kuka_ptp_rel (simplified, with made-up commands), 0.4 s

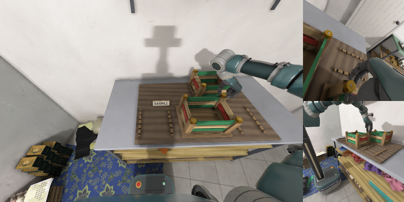R joints 109 58 -120 89 74 -104 134, 509 -440 966, -1 0 -100, -30 -96 0, 28, tips 15 25 124, 24 68 125, 6 68 125, -10 42 57, -22 41 52. Torso joints 673. Base. Camera 120 -20 1392, 64 -1 -77, -2 -100 -1

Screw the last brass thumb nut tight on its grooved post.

PTP_REL {A1 5.06, A2 13.59, A3 -1.90, A4 15.30, A5 -15.81, A6 18.94, A7 -34.59}
GRIP(29.6)
SET_index({index_x 0.0, index_y 1.0, index_z 0.0})
SET_ring({ring_x 0.1, ring_y -1.2, ring_z 6.1})
SET_little({little_x 0.4, little_y -1.5, little_z 5.1})
